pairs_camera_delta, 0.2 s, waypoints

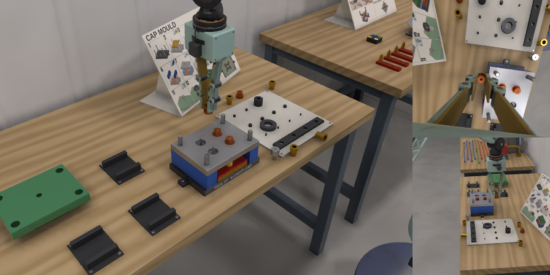R 7 -106 1218, -1 79 61, 66 46 -59, 20. Camera 780, 0 -80 -60

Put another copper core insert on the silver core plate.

position x=-17 y=+36 z=-86 rotation rx=-0.9 ry=+0.0 rz=-0.2 grip=-20
